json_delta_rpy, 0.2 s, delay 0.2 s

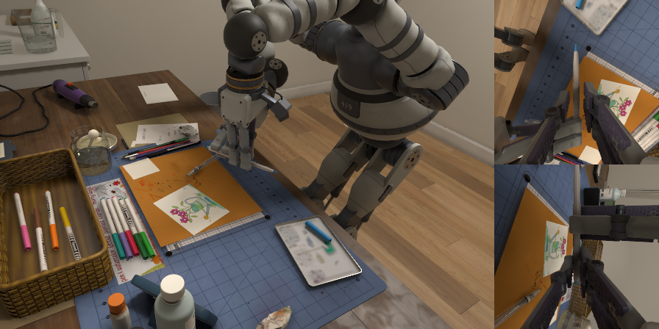R 543 112 108, 78 46 -42, 37 20 91, 8. L 527 166 118, -8 -4 -100, 87 49 -9, 20. Camera 844 672 497, -45 -70 -56, -86 51 6

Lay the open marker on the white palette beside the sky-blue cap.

{"right": {"grip": 0.21}, "left": {"grip": 0.05}}
